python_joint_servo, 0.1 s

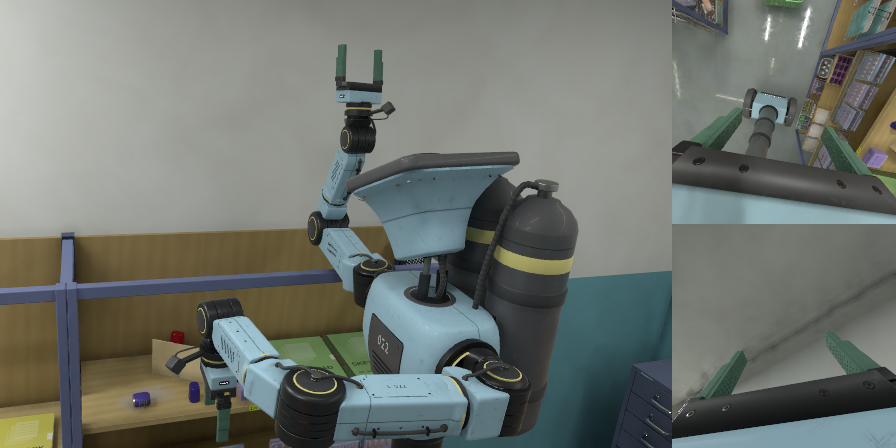R joints 82 90 10 120 3 -40 18, 11 -470 1963, 0 -16 99, -94 -34 -5, 110. L joints 94 3 -89 84 -86 92 -99, 416 -63 1286, 0 0 -100, 0 -100 0, 110. Torso joints 558. Camera 645 966 2014, -37 -88 -30, -93 36 9
right.servo_j([1.430, 1.576, 0.167, 2.101, 0.045, -0.696, 0.322])
right.gripper.move(0.110)
left.servo_j([1.646, 0.053, -1.549, 1.470, -1.499, 1.604, -1.723])
left.gripper.move(0.110)
torso.move(0.558)

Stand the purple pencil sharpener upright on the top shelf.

right.servo_j([1.423, 1.523, 0.167, 2.102, 0.051, -0.689, 0.372])
left.servo_j([1.644, 0.054, -1.550, 1.472, -1.501, 1.602, -1.722])
torso.move(0.559)
